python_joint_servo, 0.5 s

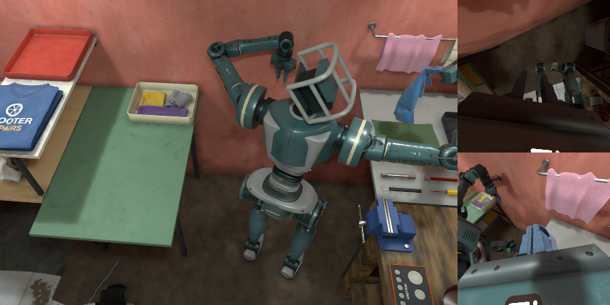R joints 109 81 -61 87 137 -93 -34, 393 -370 1285, 39 77 -51, 89 -45 0, 1. L joints 100 54 -79 120 105 -103 56, 368 203 1043, 0 0 -100, -23 -97 0, 28. Torso joints 363. Base. Camera -985 -219 2274, 54 29 -79, 45 -89 -1
right.servo_j([1.900, 1.417, -1.067, 1.512, 2.386, -1.625, -0.600])
right.gripper.move(0.001)
left.servo_j([1.750, 0.941, -1.383, 2.102, 1.834, -1.799, 0.971])
left.gripper.move(0.028)
torso.move(0.363)
base.move(0.000, 0.000, 0.000)

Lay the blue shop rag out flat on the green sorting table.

right.servo_j([1.891, 1.340, -1.083, 1.647, 2.397, -1.506, -0.520])
right.gripper.move(0.000)
